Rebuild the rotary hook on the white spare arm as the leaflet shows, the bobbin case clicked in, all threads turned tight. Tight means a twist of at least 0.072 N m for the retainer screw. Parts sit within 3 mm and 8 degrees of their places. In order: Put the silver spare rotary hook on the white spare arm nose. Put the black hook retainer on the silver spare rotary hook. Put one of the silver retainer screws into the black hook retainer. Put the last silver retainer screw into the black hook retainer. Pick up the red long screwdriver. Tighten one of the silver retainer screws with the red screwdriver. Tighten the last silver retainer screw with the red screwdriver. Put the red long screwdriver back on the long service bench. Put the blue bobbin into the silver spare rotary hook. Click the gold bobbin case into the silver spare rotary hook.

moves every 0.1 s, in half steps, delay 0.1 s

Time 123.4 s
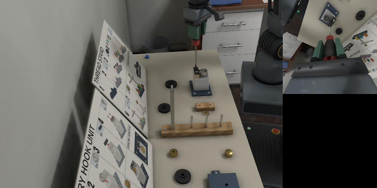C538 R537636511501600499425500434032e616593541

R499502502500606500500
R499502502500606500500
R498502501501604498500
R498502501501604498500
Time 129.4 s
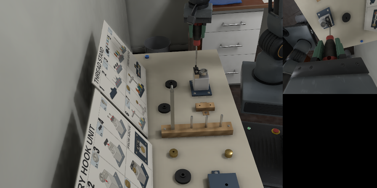C538 R537636511500600498404501528032e616593541

R499502502500598500500
R499494502502560501500
R499486502502514501500
R499486502502460501500
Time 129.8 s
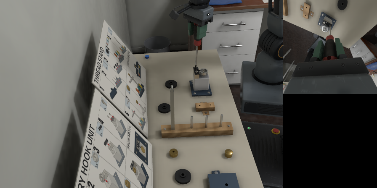C538 R537636511499600498440501580032e616593541

R502492501501416502500
R499500498501398502500
R500500500502396501500
R499500502502396501500
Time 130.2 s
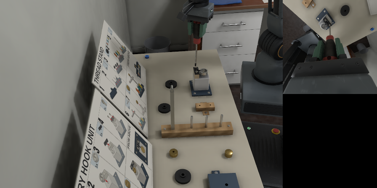C538 R537634511499600499409500541032e616593541

R500500500501396502500
R502500501499396502500
R502498501502394501500
R500498500502396501500
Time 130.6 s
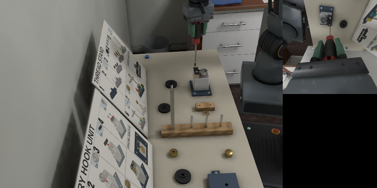C538 R537634511500600499407499463032e616593541

R500500500502394501500
R499500502501394502500
R500500500501396502500
R500500500502396501500
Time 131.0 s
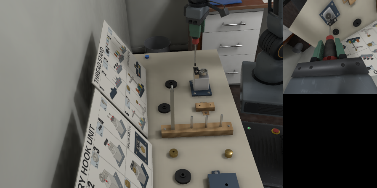C538 R537634511500600500461500408032e616593541

R500500500502396501500
R500500500500396500500
R500498500499396502500
R499500502501396502500
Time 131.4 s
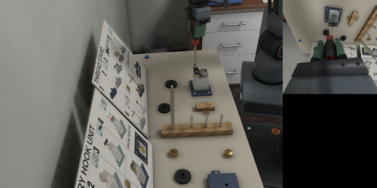C538 R537634511501600500539500408032e616593541

R499500502501394502500
R500500500501394502500
R500498500501396502500
R500498500502396501500
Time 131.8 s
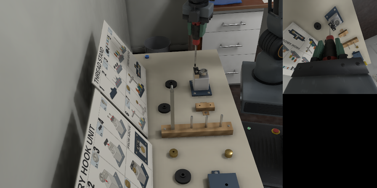C538 R537634511500600500593501464032e616593541

R500498500502394501500
R500500500501394502500
R502502501501404502500
R500508500500440500500
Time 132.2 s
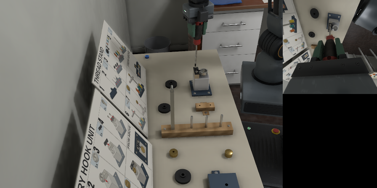C538 R537634511499600500591501541032e616593541

R500514500500478500500
R500512500
hold
hold
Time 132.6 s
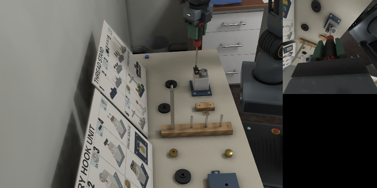C538 R537636511499600500577501564032e617593541

R498502499498544499500
R500502500498588499500
R498502499498606499500
R498502499498602499500
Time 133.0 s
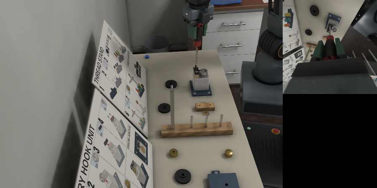C538 R537636511499600501593500537032e616593541

R500500500500460500500
hold
R500500500
hold
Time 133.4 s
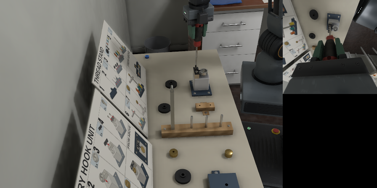C538 R537636511500600501595500532032e616593541

hold
R500492500
R500484500500498500500
R501478496499490502500
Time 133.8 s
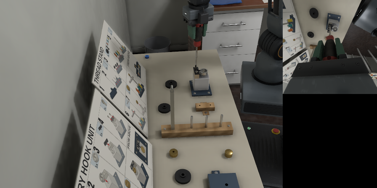C538 R537636511500600501594500535032e616593541

R503472490499480502500
R503470482499474502500
R503488476500472500500
R500504473500472500500
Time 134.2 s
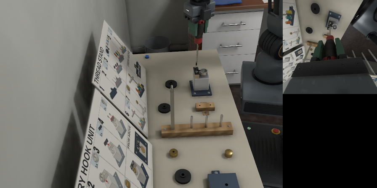C538 R537632509499600501588501548032e616593541

R503504478498474499500
R503502484498480499500
R498504491500488500500
R499502496
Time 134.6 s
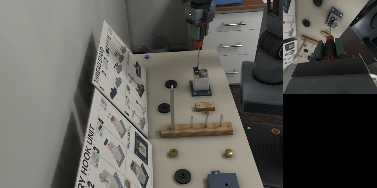C538 R537632504499600500578501563032e614593539

hold
hold
hold
R499502502
hold
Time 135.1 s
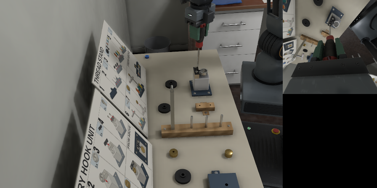C538 R537633504499600500577501563032e614594539

R499504502
R500506500
R500508500
R500508500
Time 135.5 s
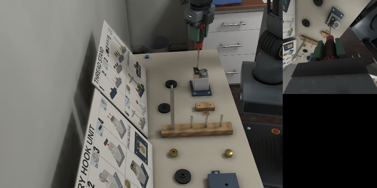C538 R537634504499600500577501563032e614594539

R500508500
R500508500
R500510500
R500500500
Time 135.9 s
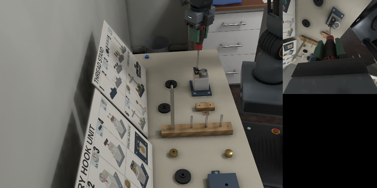C538 R537635504498600500577501563032e614593539

hold
hold
hold
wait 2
R502502501501542498500
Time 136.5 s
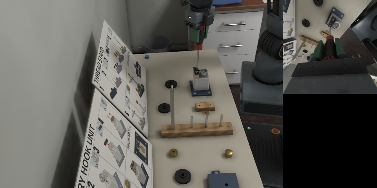C538 R537635504499600500577501563032e614594539

R502502501499586498500
R500502500499602498500
R500502500499604496500
R500504500499602498500
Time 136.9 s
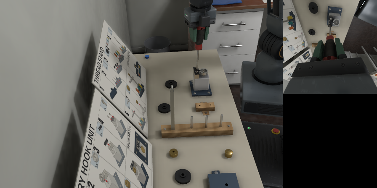C538 R537635504499600500598501517032e614594539

R500504500499602498500
R500502500499604498500
R500502500501604498500
R500502500500604500500
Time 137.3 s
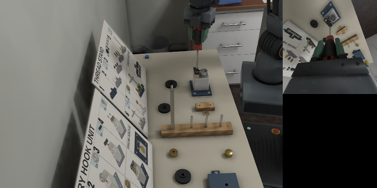C538 R537635504500600501582500443032e614594539

R499502502500602500500
R498502501501604498500
R498502501501602498500
R499502502500604500500
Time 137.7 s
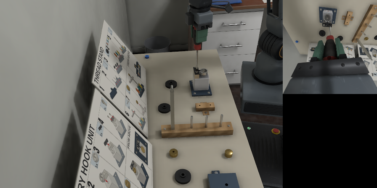C538 R537635504501600500518500402032e614594539

R499502502500604500500
R499502502502604499500
R498502501502604499500
R499502504502604499500
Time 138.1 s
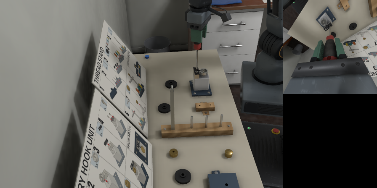C538 R537635503501600499443500418032e614594539

R499502504502604499500
R499502504502604499500
R499502502502604499500
R499502502502604499500
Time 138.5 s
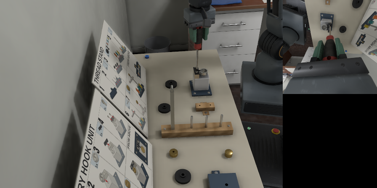C538 R537635503500600498402500482032e614594539

R501502502502602499500
R501502502503602497500
R499502502503596497500
R501494502503560497500
